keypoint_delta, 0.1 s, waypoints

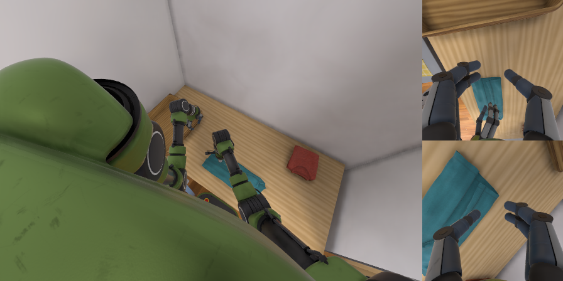R 42 849 348, -8 92 38, -18 -39 90, 42, tips 0 -30 145, 12 28 147, -12 29 147. L -102 771 507, 0 100 0, 74 1 67, 41, tips 0 29 145, 12 -29 147, -12 -29 147. Base. Camera 990, 0 89 45, 100 0 0

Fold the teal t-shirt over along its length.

R495498493480501479532515482t500500500i500500500m500500500 L510513492501500491498500510t500500500i500500500m500500500 B500501500
